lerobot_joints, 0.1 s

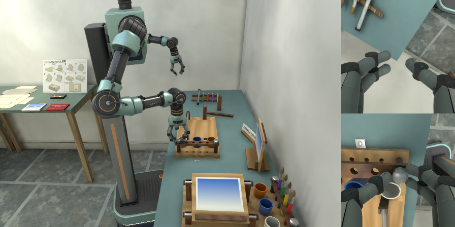R joints -38 34 129 26 -86 -150, 229 -319 102, 0 0 -100, -99 17 0, 20, tips 0 -18 144, 12 19 146, -12 18 146. L joints -22 67 119 54 -75 41, 372 423 192, 15 3 -99, -97 -21 -15, 22, tips 0 20 146, 12 -19 147, -12 -19 146. Torso joints 865. Base. Camera 83 -1252 767, 11 87 -48, 99 -16 -6
{"right_j1.pos": -37.9, "right_j2.pos": 33.7, "right_j3.pos": 128.5, "right_j4.pos": 26.0, "right_j5.pos": -85.7, "right_j6.pos": -149.8, "right_grip.pos": 16, "right_thumb_x.pos": 0.0, "right_thumb_y.pos": -18.2, "right_thumb_z.pos": 143.9, "right_index_x.pos": 11.5, "right_index_y.pos": 19.1, "right_index_z.pos": 146.4, "right_middle_x.pos": -11.5, "right_middle_y.pos": 18.2, "right_middle_z.pos": 146.3, "left_j1.pos": -22.3, "left_j2.pos": 67.2, "left_j3.pos": 119.5, "left_j4.pos": 53.9, "left_j5.pos": -74.5, "left_j6.pos": 40.8, "left_grip.pos": 17, "left_thumb_x.pos": 0.0, "left_thumb_y.pos": 20.0, "left_thumb_z.pos": 145.5, "left_index_x.pos": 11.5, "left_index_y.pos": -18.9, "left_index_z.pos": 146.8, "left_middle_x.pos": -11.5, "left_middle_y.pos": -18.9, "left_middle_z.pos": 146.4, "t1.pos": 864.7, "forward.pos": 0.0, "left.pos": 0.0, "turn_left.pos": 0.0}

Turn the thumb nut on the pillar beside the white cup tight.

{"right_j1.pos": -37.9, "right_j2.pos": 33.4, "right_j3.pos": 128.5, "right_j4.pos": 25.8, "right_j5.pos": -85.9, "right_j6.pos": -169.0, "right_grip.pos": 15, "right_thumb_x.pos": 0.0, "right_thumb_y.pos": -19.1, "right_thumb_z.pos": 143.9, "right_index_x.pos": 11.5, "right_index_y.pos": 17.0, "right_index_z.pos": 145.6, "right_middle_x.pos": -11.5, "right_middle_y.pos": 18.2, "right_middle_z.pos": 146.2, "left_j1.pos": -22.3, "left_j2.pos": 67.2, "left_j3.pos": 119.5, "left_j4.pos": 53.9, "left_j5.pos": -74.6, "left_j6.pos": 40.8, "left_grip.pos": 17, "left_thumb_x.pos": 0.0, "left_thumb_y.pos": 19.8, "left_thumb_z.pos": 145.7, "left_index_x.pos": 11.5, "left_index_y.pos": -18.9, "left_index_z.pos": 146.7, "left_middle_x.pos": -11.5, "left_middle_y.pos": -19.1, "left_middle_z.pos": 146.3, "t1.pos": 864.8, "forward.pos": 0.0, "left.pos": 0.0, "turn_left.pos": 0.0}
